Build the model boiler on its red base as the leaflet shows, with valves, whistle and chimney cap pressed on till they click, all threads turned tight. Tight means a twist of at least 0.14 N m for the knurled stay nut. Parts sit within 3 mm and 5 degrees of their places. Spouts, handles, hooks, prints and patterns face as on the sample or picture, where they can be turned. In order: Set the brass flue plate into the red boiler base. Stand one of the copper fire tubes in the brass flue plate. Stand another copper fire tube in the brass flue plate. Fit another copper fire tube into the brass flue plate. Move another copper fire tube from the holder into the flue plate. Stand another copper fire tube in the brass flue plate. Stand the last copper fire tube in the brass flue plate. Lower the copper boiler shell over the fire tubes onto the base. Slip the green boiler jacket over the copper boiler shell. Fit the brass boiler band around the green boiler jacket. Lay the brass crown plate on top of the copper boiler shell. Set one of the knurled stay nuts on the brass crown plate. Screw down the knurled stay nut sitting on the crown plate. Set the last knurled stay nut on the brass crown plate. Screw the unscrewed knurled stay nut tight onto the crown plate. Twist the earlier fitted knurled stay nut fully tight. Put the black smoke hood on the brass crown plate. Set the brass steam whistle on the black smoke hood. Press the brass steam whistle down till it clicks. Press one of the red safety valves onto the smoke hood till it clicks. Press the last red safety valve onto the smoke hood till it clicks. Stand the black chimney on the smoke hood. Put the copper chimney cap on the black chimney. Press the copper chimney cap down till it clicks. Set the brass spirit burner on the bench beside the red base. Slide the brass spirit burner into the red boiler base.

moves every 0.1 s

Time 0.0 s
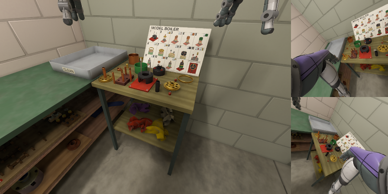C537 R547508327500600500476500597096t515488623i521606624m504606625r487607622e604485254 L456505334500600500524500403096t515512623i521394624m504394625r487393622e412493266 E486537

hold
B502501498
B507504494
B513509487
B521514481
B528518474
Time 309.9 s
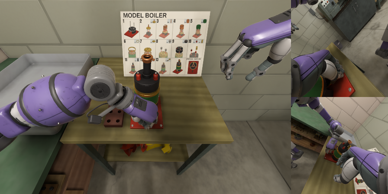C548 R554545311500600500403500526031t515524625i524570626m506570625r490540566e618522251 L497597305503599515402501518000t515458624i524450625m506450625r490459561e404564280 E500548

L495484497500499501500m500501499
L485476505499496501500t500504500i501495501m500494501r500501501
L473472510497494500500t500517501i502483502m501481501r500501503
L464467513497492500500t500526500i501475501m501474500r500501505
L460465514497491500500t500522500i500478499m499479499
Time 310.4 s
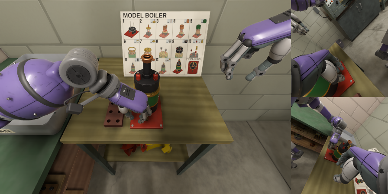C548 R554545311500600500403500526031t515524625i524570626m506570625r490540566e618522251 L487585307502599513401500510025t515473625i525434627m507432626r490460564e398557278 E500548

L459464514496490500500i498487498
L459465515496491500500m499496500
L459465515496491501500
L459465515497490501500
L459465515496490500500
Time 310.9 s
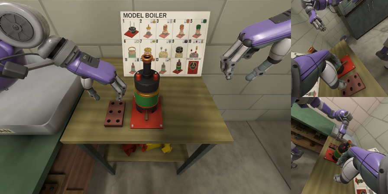C548 R554545311500600500403500526031t515524625i524570626m506570625r490540566e618522251 L466566314500600507400500493050t515486625i523421625m506421625r490460566e387547272 E500548

L458465515496491500500e488479490
L461467514497491500500
L465470512498492500500
L471474510498493500500
L477480508498495500500
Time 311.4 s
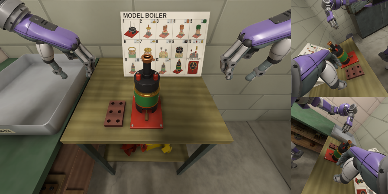C548 R554546311500600500403500526031t515524625i524570626m506570625r490540566e618522251 L447550321500600502402501478050t515486625i523421625m506421625r490460566e383538268 E500548

L483486506498496500500
L488490505499497500500
L494495503
L498498501
hold
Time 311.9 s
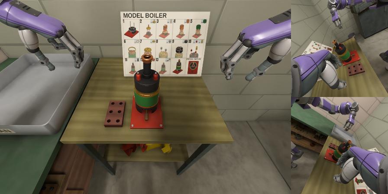C548 R554546311500600500403500526031t515524625i524570626m506570625r490540566e618522251 L441546323500600500403500474050t515486625i523421625m506421625r490460566e383536268 E500548

hold
hold
hold
hold
hold
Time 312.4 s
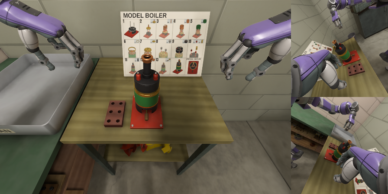C548 R554546311500600500403500526031t515524625i524570626m506570625r490540566e618522251 L441546323500600500403500474050t515486625i523421625m506421625r490460566e383536268 E500548

hold
hold
hold
hold
hold
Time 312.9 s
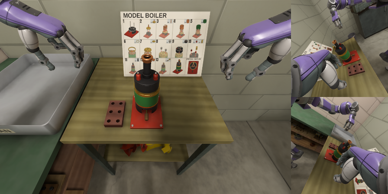C548 R554546311500600500403500526031t515524625i524570626m506570625r490540566e618522251 L441546323500600500403500474050t515486625i523421625m506421625r490460566e383536268 E500548

done
